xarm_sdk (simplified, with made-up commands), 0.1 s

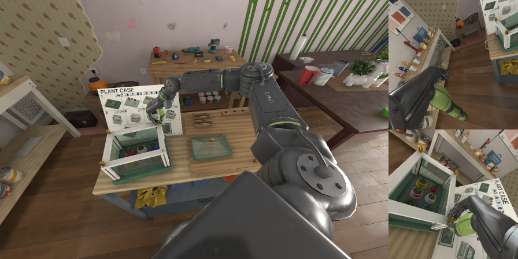R 563 -200 171, 1 -1 -100, 61 79 0, 7, tips 15 35 125, 24 57 126, 6 57 125, -10 42 60, -21 40 55. L 279 425 344, 0 0 -100, -100 0 0, 96, tips 15 12 123, 21 -106 124, 4 -106 125, -13 -107 122, -28 -104 102. Base. Head -39 48. Camera 83 -49 625, 53 -42 -74, -63 -78 0
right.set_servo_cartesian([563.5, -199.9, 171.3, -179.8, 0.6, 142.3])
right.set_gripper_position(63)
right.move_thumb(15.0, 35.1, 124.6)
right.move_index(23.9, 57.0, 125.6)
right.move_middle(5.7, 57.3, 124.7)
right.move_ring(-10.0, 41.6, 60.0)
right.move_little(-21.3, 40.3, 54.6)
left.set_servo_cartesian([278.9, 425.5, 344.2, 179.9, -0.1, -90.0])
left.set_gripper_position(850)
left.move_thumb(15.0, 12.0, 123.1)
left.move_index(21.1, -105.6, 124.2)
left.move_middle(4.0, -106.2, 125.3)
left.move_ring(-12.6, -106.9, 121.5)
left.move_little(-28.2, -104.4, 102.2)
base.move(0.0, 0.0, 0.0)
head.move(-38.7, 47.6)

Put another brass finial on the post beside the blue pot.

right.set_servo_cartesian([562.9, -199.5, 170.3, -179.7, 0.6, 142.3])
right.set_gripper_position(0)
right.move_thumb(15.1, 38.4, 123.8)
right.move_index(23.0, 55.0, 124.4)
right.move_middle(5.6, 55.6, 123.9)
right.move_ring(-10.4, 42.0, 59.3)
right.move_little(-21.6, 40.3, 54.2)
left.set_servo_cartesian([279.0, 425.4, 344.2, 180.0, -0.1, -90.0])
